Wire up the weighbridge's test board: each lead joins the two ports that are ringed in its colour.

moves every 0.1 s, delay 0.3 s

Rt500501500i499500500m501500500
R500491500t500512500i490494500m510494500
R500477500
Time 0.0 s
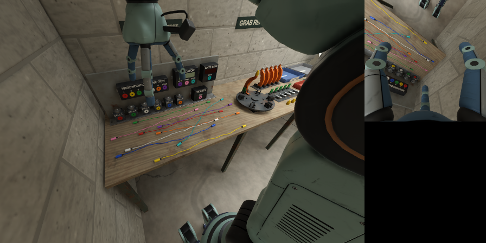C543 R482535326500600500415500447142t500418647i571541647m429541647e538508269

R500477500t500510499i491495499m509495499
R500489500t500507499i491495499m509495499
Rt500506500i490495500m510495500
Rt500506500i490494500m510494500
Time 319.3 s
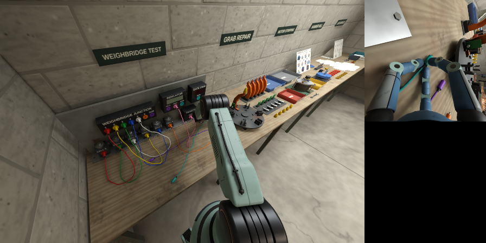C543 R563674448555557561584459464010t500488646i512507647m489508646e532573351

Rt500501500i498499499m501498499
Rt500504499i494497497m505495497
R500503499502501498500t500504499
R500503498505501495500
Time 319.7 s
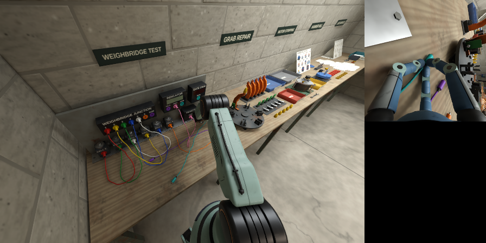C543 R563674448555557561584459464006t500490646i509505648m490508647e532573351

R500502498507500493500
R500501499508500492500
R500499499507500494500
R499497499
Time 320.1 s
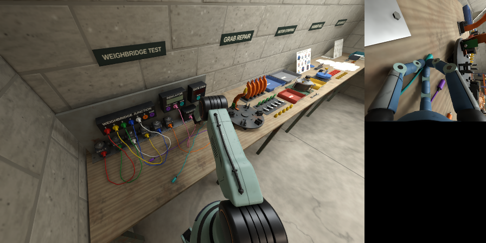C543 R563674447558552563581457461005t500491647i509505647m491507647e531575351

R500493500501500499500i497498498
R500488500
R500482500
R500477500
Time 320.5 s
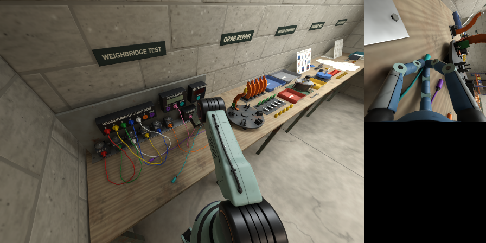C543 R562673447561543567579455458003t500490647i506504646m491507647e529577352

R500481499
R500491499
hold
hold
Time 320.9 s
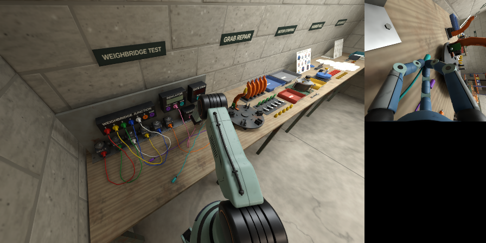C543 R562664447561542567578455458002t500490647i506503645m491507647e530570350

R506499494500499500500
R513496486500497500500
R520494480500495499500
R524493476501494499500
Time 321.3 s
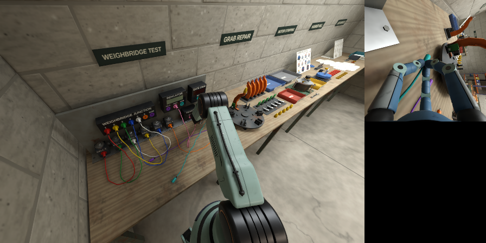C543 R563664447561542567578455458002t500490647i506503645m491507647e530570349

R528492472501493500500
R531489467500492500500
R531485463500490499500
R526481462501487499500
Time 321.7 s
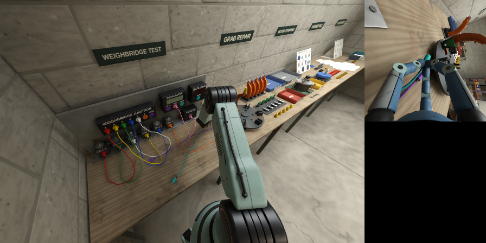C543 R571661438555541572581454464002t500490647i506503645m491507647e535562347

R515477464501484499500
R502475470500482499500t500505498i497498499m506495497
R493473475500481499500i496498498m506494496
R489472479501481500500t500505497m507494496
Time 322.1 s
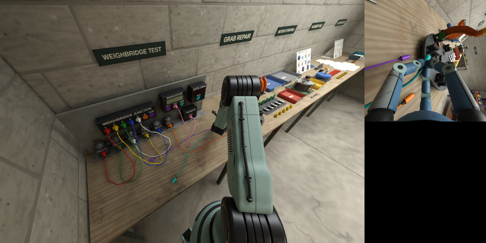C543 R583652421540540582587454480002t500490647i506503645m491507647e549546338

R487472481501481500500t500506497
R486473482500481499500
R483473483500481499500i496498498
R478475485501481500500
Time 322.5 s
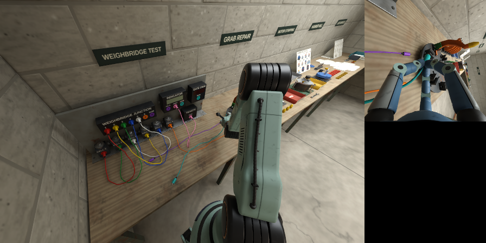C543 R578641411516540590589454505002t500491647i505503645m491507647e555534327

R468479490501481500500
R458483497501482500500
R451488503501484500500
R448492507501486500500
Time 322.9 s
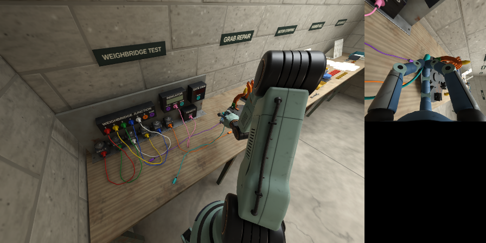C543 R567630404491539592584454528002t500491647i505503645m491507647e556526317

R448495508500487500500
R448496508500487500500
R448496508501487500500t500505498i497498498m506494497
R450496508501488500500i496498498m507494496
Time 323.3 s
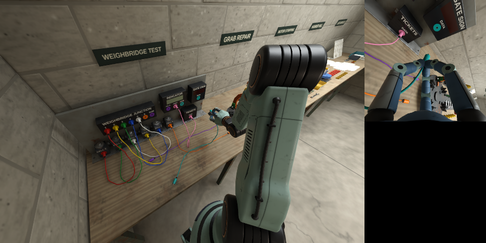C543 R545627405472539588576454545002t500491647i505503645m491507647e550524315

R454497507500490501500i497498499m506495497
R460497508500491501500t500505498i498499499m505495497
R468499510501493500500
R475501512501495500500
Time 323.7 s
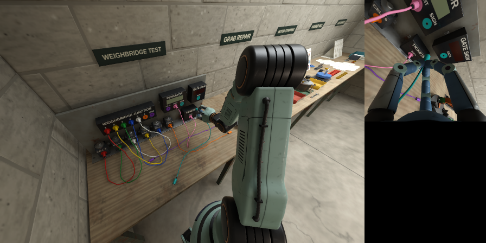C543 R525625408458538583568453556002t500490647i505503645m492507647e544524316

R483502513
R489502512
R495502507
R499501502500499500500
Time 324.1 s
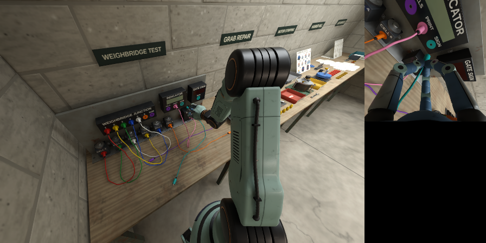C543 R512625412451537579563453562002t500490647i505503646m491507647e539526319

hold
hold
hold
R497500503
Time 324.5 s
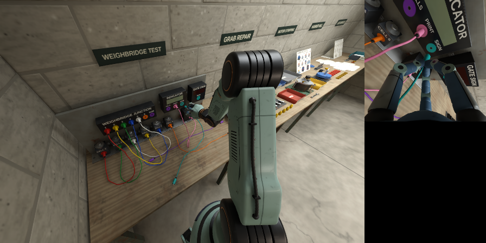C543 R510626415450537578563453562002t500490647i505503646m491507647e538528321

R494501507500501500500
R492501510
R491501511
R493500510
